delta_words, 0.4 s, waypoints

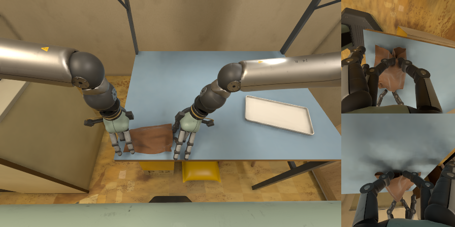R 21 553 284, -45 89 -8, 13 -2 -99, 18, tips 0 -18 145, 23 101 131, 0 17 146, -23 102 130. L -170 524 278, 2 100 8, -14 -7 99, 0, tips 0 7 145, 23 -78 145, 0 -10 146, -23 -78 145. Base. Camera 576, 0 82 57, 100 0 0

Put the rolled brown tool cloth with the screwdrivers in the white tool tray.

R left 11 near 2 tipaway 1 tipright 3 close 1t500500500i500502498m500500500r500500500 L right 0 close 1t500474484i500500500m500539475r500499500 B500500500
